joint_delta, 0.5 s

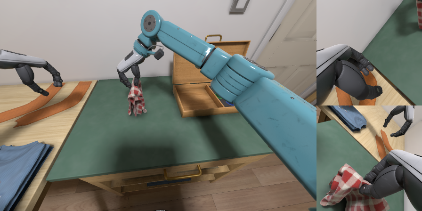R joints 109 3 -70 52 104 -80 -42, 608 56 139, -1 0 -100, -3 100 0, 1, tips 14 34 125, 20 49 125, 4 50 126. L joints 107 66 -64 103 82 -81 22, 583 329 174, 0 0 -100, -97 26 0, 38, tips 15 -20 124, 21 -74 125, 4 -73 126. Torso joints 140. Base. Head -7 45. Camera 228 -10 393, 71 -9 -70, -12 -99 0

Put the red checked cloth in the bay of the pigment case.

R480565511553497489493499t503520494i500488495m500494497 L500500500500500500500501t500500501i500500500m500500500 B500500500 E501500
